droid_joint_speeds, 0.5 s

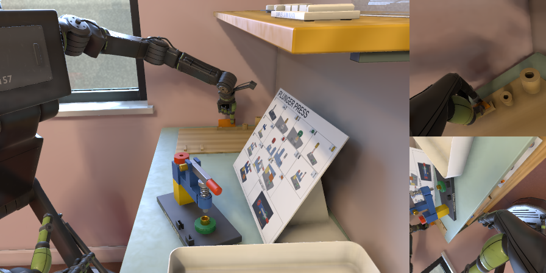R joints 21 32 -12 68 -80 97 -125, 417 -187 102, -41 90 17, 33 32 -89, 96, tips 15 -12 123, 21 106 124, 4 106 125, -13 107 122, -28 104 102. L joints 47 71 -69 57 50 -75 118, 359 721 50, 6 7 -100, 49 -87 -3, 0, tips 15 -41 124, 17 -54 125, 7 -44 69, -10 -40 62, -21 -39 56. Torso joints 459. Base. Camera 888 -500 504, -44 82 -37, 88 47 -3

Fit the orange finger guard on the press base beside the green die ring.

[0.00, 0.00, 0.00, 0.00, 0.00, 0.00, 0.00, 0.00, 0.000, 0.000, 0.000, 0.000, 0.000, 0.000, 0.000, 0.000, 0.000, 0.000, 0.000, 0.000, 0.000, 0.000, 0.000, 0.04, 0.09, 0.03, 0.17, -0.01, -0.10, 0.01, 1.00, 0.000, 0.000, 0.000, 0.000, 0.000, 0.000, 0.000, 0.000, -0.010, 0.001, -0.001, -0.009, -0.002, -0.002, -0.007, 0.000, 0.000, 0.000, 0.000]
